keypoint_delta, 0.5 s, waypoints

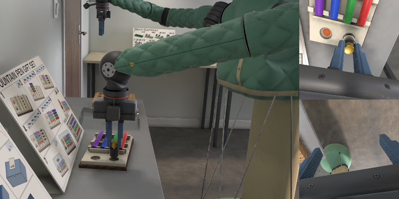R -249 117 1819, 0 100 0, -8 0 100, 110. L -78 352 872, 0 100 0, 100 0 -4, 17. Camera 422, 1 25 97, 100 -5 0

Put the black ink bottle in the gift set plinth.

R500500500 L501518500481500501516500500
